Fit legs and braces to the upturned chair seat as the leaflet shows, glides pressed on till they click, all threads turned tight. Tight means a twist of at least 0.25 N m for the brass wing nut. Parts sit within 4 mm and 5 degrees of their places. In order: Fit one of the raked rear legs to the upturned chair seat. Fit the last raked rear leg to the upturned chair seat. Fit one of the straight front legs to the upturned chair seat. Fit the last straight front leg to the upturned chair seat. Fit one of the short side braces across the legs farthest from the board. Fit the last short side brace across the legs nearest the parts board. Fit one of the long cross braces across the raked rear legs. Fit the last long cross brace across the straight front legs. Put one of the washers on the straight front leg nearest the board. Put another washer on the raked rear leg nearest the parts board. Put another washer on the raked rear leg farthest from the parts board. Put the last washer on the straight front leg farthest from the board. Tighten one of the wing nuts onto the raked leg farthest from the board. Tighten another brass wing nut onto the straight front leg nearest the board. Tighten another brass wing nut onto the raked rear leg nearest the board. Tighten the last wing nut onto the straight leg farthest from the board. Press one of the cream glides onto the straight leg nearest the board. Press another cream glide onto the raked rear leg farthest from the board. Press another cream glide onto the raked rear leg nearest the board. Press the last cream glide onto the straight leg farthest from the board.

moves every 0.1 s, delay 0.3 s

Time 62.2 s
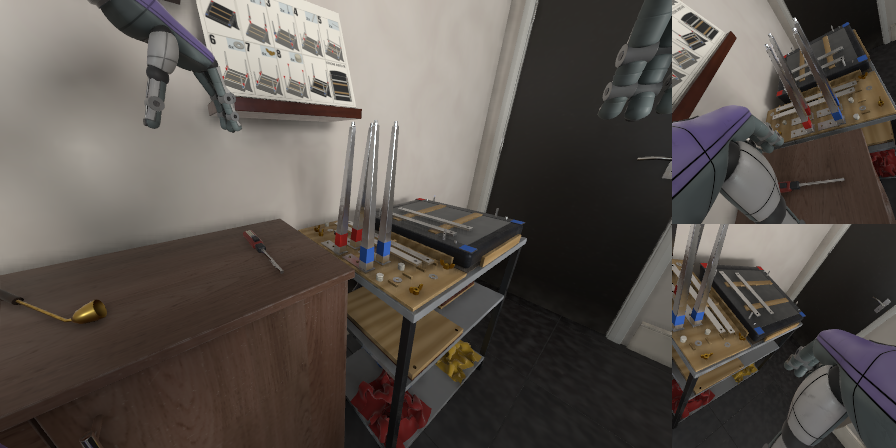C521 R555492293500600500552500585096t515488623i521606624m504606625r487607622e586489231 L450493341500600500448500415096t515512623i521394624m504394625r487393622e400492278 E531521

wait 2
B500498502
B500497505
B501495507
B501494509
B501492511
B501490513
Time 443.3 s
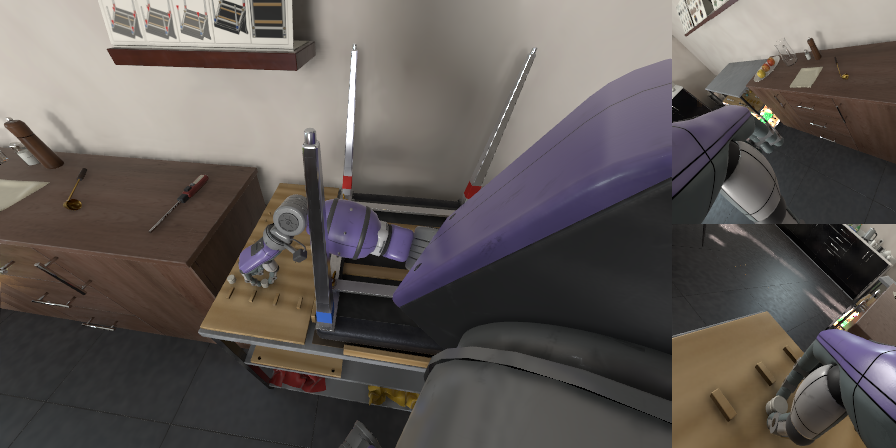C545 R455627327500600500403500476005t515531624i517560625m506543571r490540562e548586317 L370485208500600500576500435096t515512623i521394624m504394625r487393622e428482149 E450545

Rt501512497m500500497r500501498
Rm500500497r500501498
R500496500
R500488500t501512496m500501498r500501499
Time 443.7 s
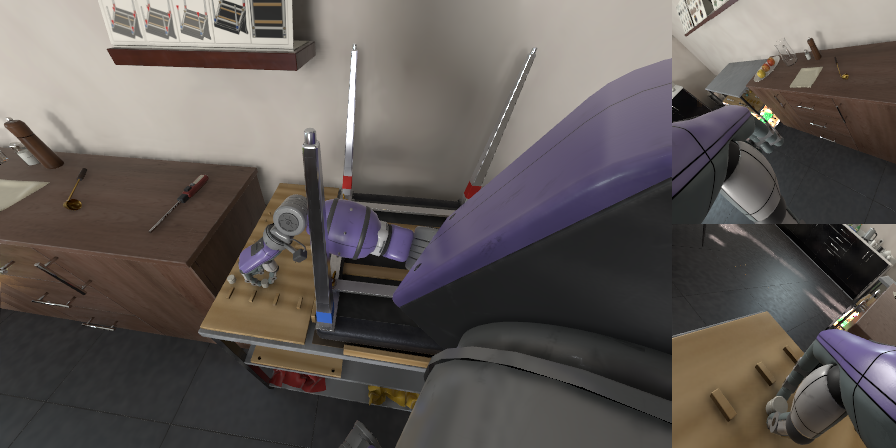C545 R455627327500600500403500476005t515531624i516559625m507544567r490540558e548586317 L370485208500600500576500435096t515512623i521394624m504394625r487393622e428482149 E450545

R501480501
R504475500
R510474499499500501500
R518480498499499502500
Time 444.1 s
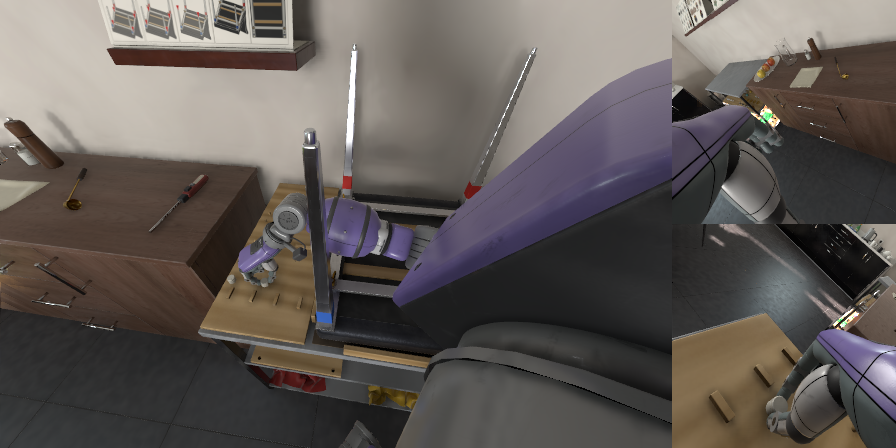C545 R455625327500600500403500476005t515531624i516560625m507544564r490542556e548585317 L370485208500600500576500435096t515512623i521394624m504394625r487393622e428482149 E450545

R527482496498498503500
R535478496498498505500
R540469496497498505500
R541457495497498505500e546469500
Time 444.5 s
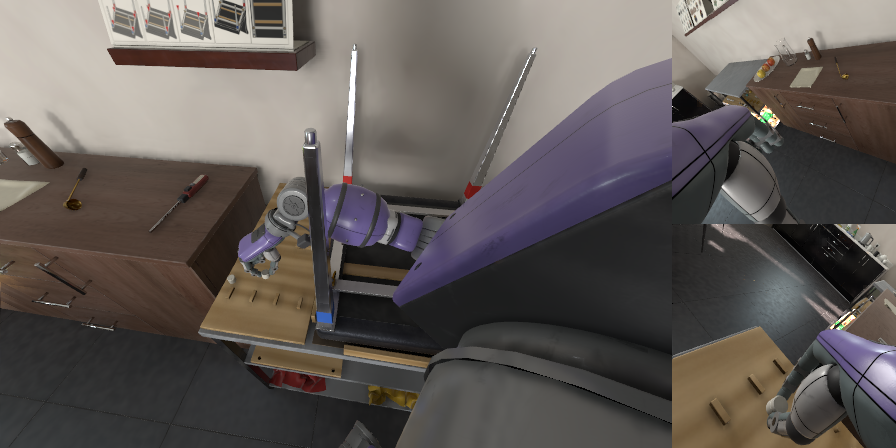C545 R459615326498600500403498476006t515531624i516560625m507545563r490542556e553581320 L370485208500600500576500435096t515512623i521394624m504394625r487393622e428482149 E450545

R537448494497498504500e540468499
R534442493498499503500e533469499
R529441492498499502500e522475499
R526439492e513480502
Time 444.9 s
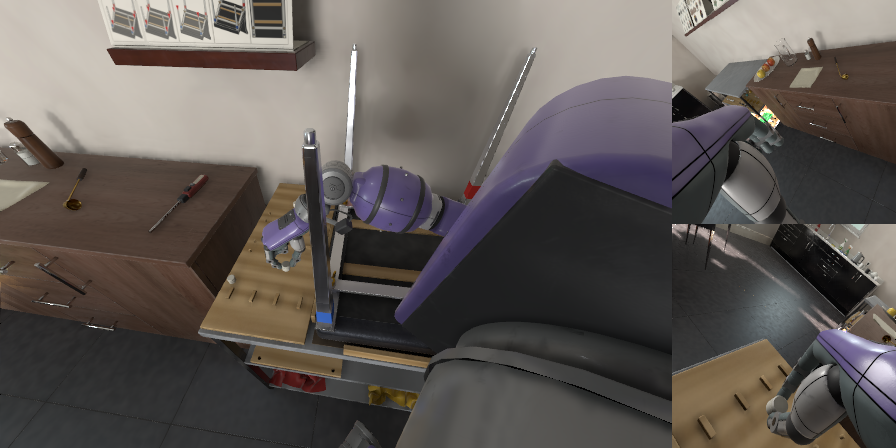C545 R474602324491600496404490473006t515531624i516560625m507545563r490542556e571571320 L370485208500600500576500435096t515512623i521394624m504394625r487393622e427482149 E450545

R523436491499500499500e505479507
R520436490500502498500
R517434490500503498500
R515434489500504497500
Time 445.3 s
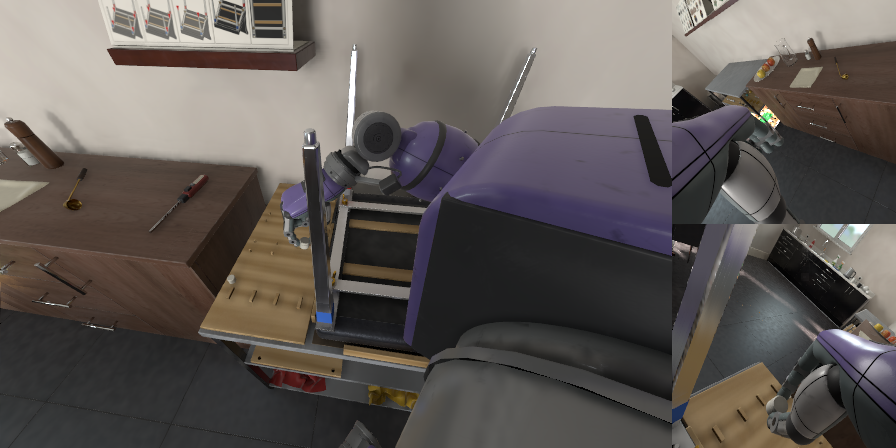C545 R487577321487599495405486472006t515531624i516560625m507545563r490542556e582561319 L370485208500600500576500435096t515512623i521394624m504394625r487393622e427482149 E450545

R512434487501505496500
R509433484501506495500
R506437483501507496500
R503439482501507496500
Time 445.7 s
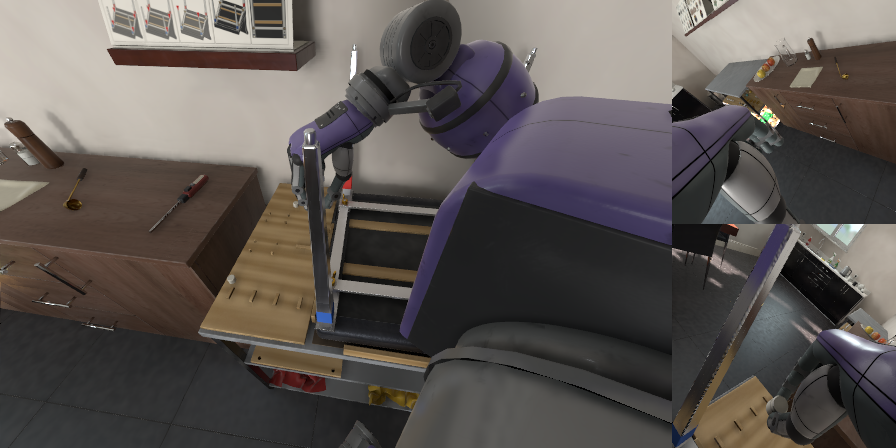C545 R494550317489599496404489475006t515531624i516560625m507545563r490542556e582548324 L370485208500600500576500435096t515512623i521394624m504394625r487393622e427482149 E450545

R499448481500506496500
R496459481500505497500
R495471484500503498500
R495484488500501499500
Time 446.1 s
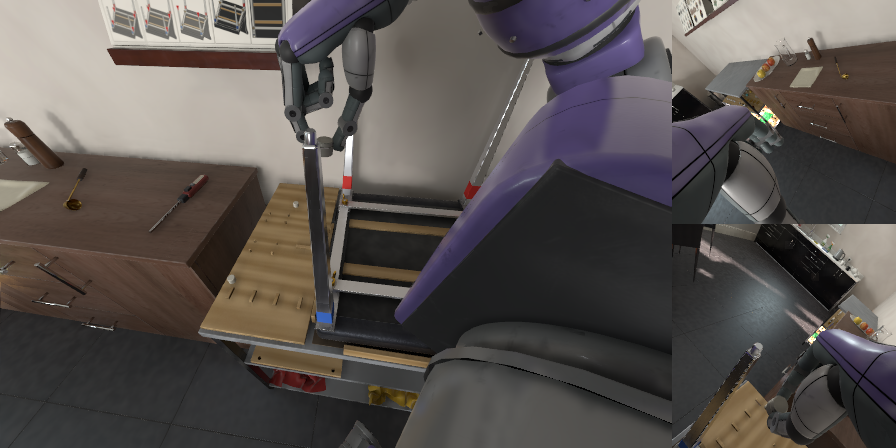C545 R497523310496600499401496484006t515531624i516560625m507545563r490542556e583517325 L370485208500600500576499435096t515512623i521394624m504394625r487393622e427482149 E450545

R496493493
R498498497
hold
hold
